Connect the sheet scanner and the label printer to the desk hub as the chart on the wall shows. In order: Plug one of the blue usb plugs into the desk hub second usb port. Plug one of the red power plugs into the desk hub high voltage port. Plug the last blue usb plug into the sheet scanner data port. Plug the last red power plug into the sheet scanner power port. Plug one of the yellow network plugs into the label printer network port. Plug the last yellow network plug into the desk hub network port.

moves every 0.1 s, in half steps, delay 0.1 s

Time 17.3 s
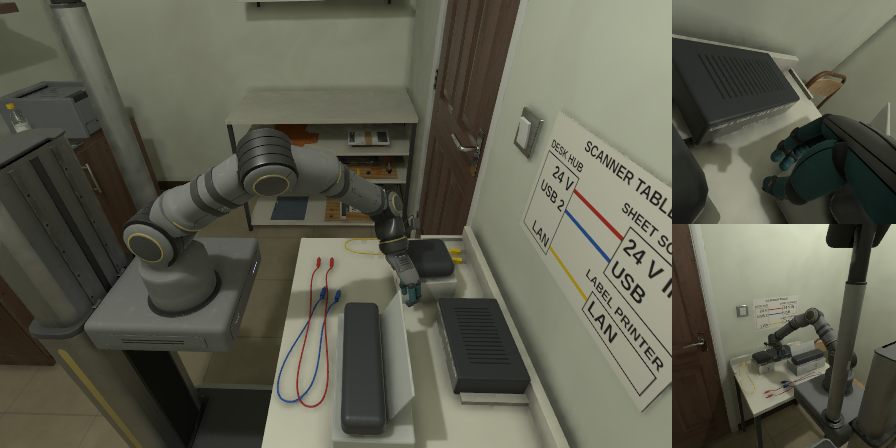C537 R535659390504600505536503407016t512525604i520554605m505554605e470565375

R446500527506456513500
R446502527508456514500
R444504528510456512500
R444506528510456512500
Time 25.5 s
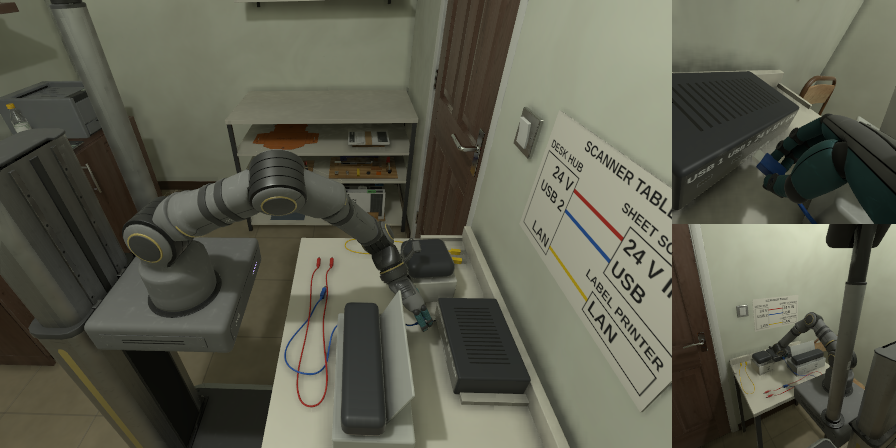C537 R545668378537593496519489402012t512527604i520552605m505551605e474574372

hold
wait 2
R504504500500506507500
R507510500500514512500
R509518504499522517500
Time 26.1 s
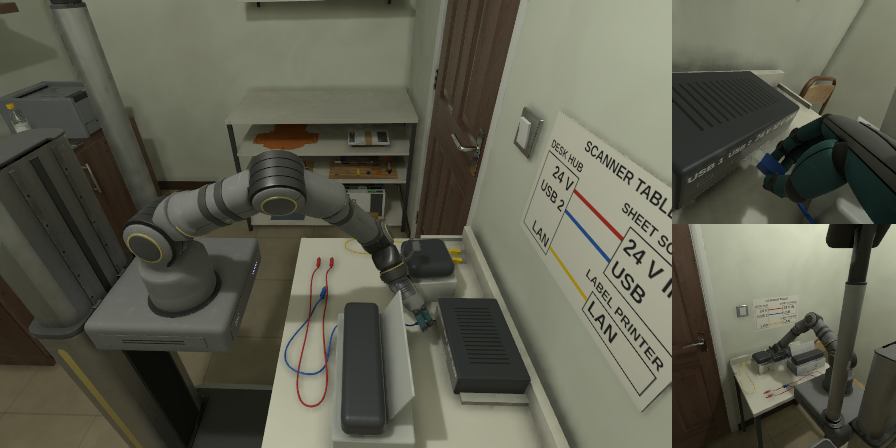C537 R546668378535593496517489402012t512527604i520552605m505551605e475575373

R510520505498526520500
R509520506497526521500
R510518505497522518500
R514514503497516514500
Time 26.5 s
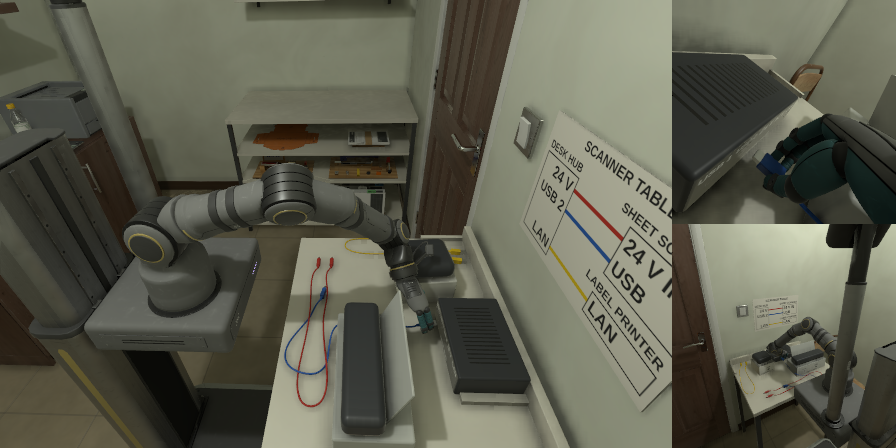C537 R547672378523597490504489401012t512527604i520552605m505551605e479585377

R515510502498510508500
R512504500
Rt503519493i498490496m499490495
hold
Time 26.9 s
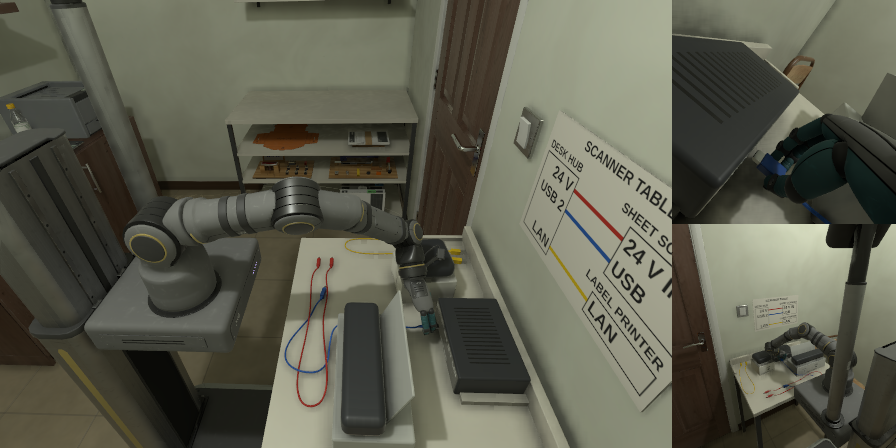C537 R549674379517598488498488401012t512527604i520552605m505551605e480590379

hold
R504500500500504500500
R507500500
R509500499500504500500
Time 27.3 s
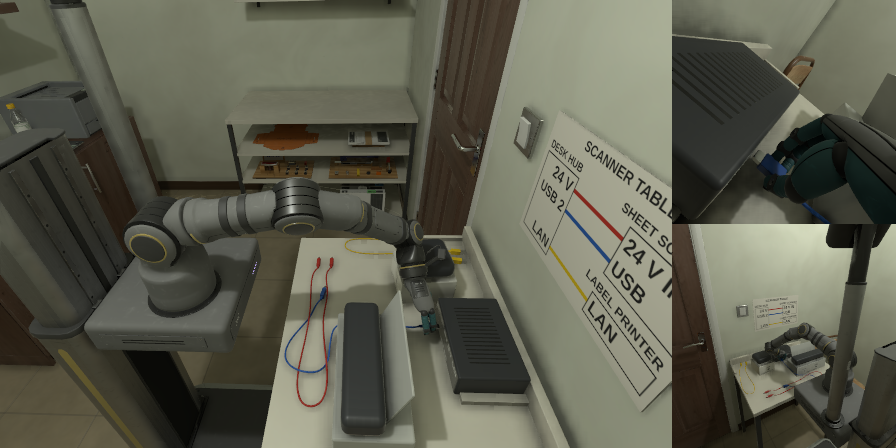C537 R549674379517598488497488401012t512527605i519552605m505551604e480591380

R509498499
R508498497
R508500497
hold
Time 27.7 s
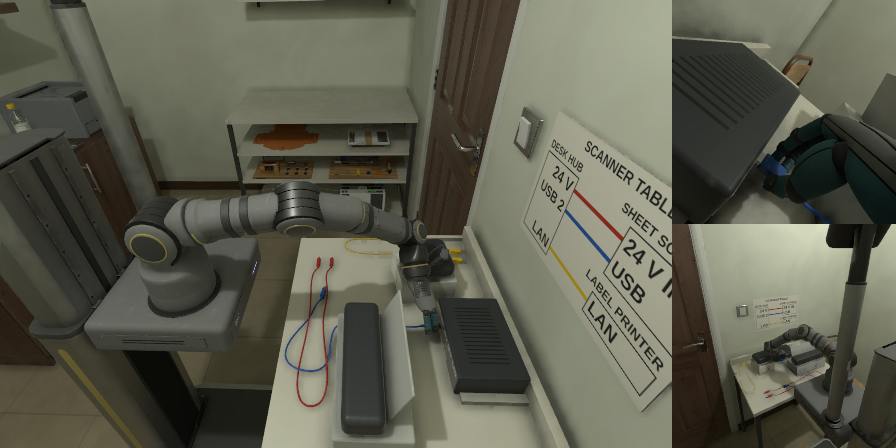C537 R550673379517598487496488401012t512527605i519552605m504551604e481592380

hold
R504498500
hold
hold
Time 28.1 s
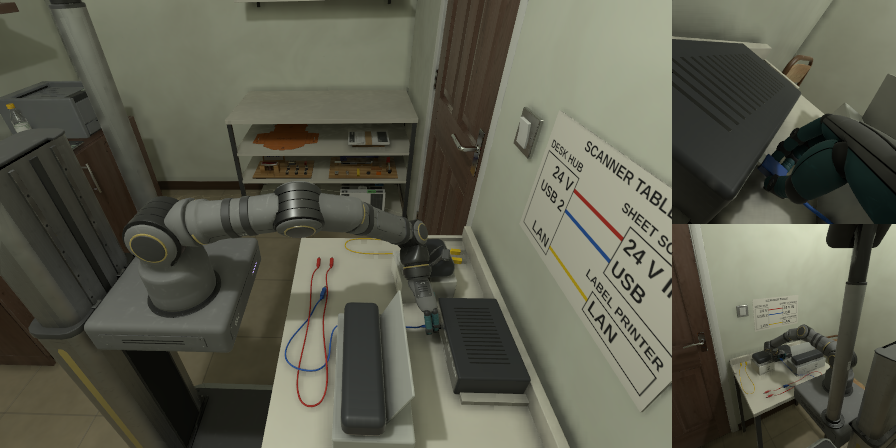C537 R551674379517598487496488401012t511527604i519551605m504551604e481592381

R511500498t505522491i499490497m500490496
R515500498t505524490i499489496m500489495
R518500498500502500500
R514500500t506524490
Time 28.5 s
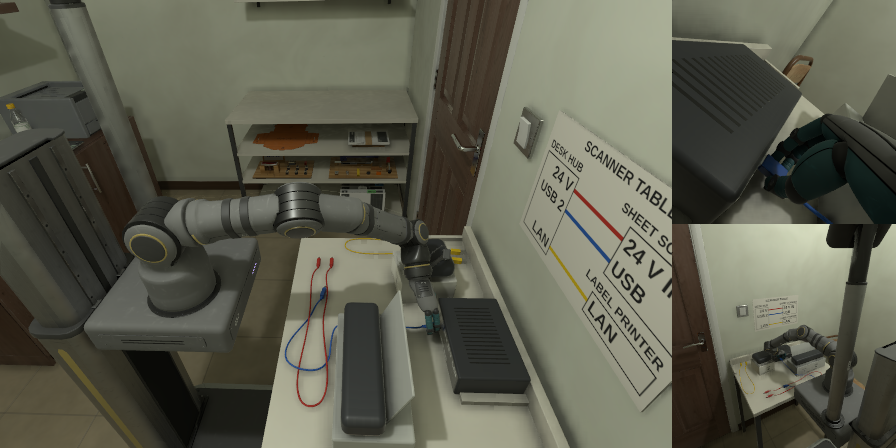C537 R552674379516598487496488401012t510527604i520551605m505551604e481594381

R512500500500500500500i498489496m500488494
R512498500500496500500t508524490
R512498500502498499500
R512500500501500497500
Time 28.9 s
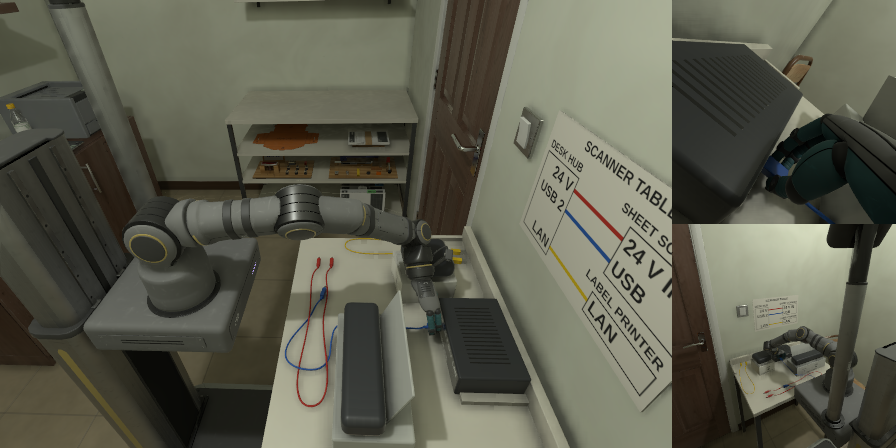C537 R552674379516598487496488401011t510527604i519551605m505551604e481595382

R512500500
R512498500500498500500
R511498498
R509500499501498497500
